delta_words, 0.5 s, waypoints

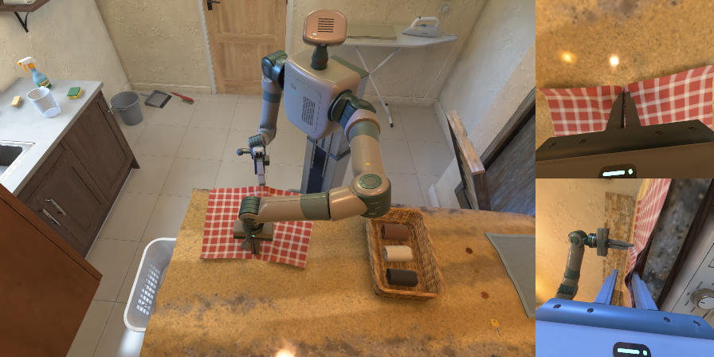R -29 973 768, 11 0 -99, 0 100 0, 34. L -52 998 490, 0 100 0, -100 0 9, 4. Camera 1013, -1 77 64, 100 1 0

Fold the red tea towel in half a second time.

R right 3 down 10 near 2 close 14 L down 1 tipaway 0 open 2
